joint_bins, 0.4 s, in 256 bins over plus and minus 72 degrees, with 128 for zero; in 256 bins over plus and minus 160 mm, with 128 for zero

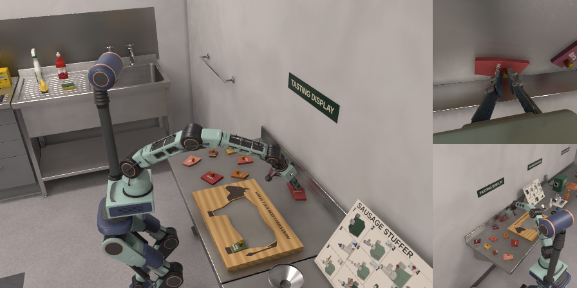R joints 30 53 19 57 11 46 -50, 778 -172 40, 52 21 -83, -38 92 0, 15. Torso joints 266. Base. Camera 155 -1556 1142, 15 85 -50, 98 -19 -2

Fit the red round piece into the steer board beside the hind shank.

128 127 128 127 128 129 129 15 128 128 128 128
